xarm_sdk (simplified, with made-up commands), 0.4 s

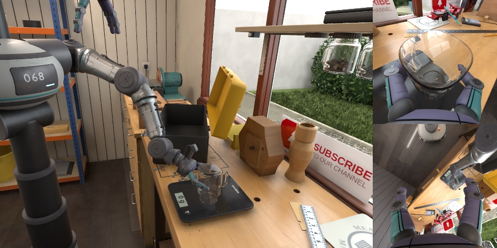R 325 23 467, 0 0 -100, 0 100 0, 83, tips 0 -50 96, 8 49 97, -8 49 97. L 551 153 90, 94 1 -34, 1 -100 0, 59, tips 0 35 96, 8 -34 97, -8 -36 97. Camera 722 -346 462, -42 83 -37, 89 46 3
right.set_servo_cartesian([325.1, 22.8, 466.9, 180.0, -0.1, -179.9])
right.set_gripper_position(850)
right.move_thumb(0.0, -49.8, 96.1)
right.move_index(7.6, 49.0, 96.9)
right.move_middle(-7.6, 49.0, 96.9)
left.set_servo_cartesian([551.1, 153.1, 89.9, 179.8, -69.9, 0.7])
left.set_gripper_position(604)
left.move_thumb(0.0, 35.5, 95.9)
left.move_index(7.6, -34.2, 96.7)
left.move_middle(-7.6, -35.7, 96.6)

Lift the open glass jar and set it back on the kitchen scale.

right.set_servo_cartesian([324.7, 22.7, 467.0, 180.0, 0.0, -179.9])
left.set_servo_cartesian([552.6, 154.6, 75.6, 180.2, -70.1, 0.4])
left.set_gripper_position(457)
left.move_thumb(0.0, 19.5, 94.4)
left.move_index(7.6, -20.7, 95.7)
left.move_middle(-7.6, -21.7, 95.6)
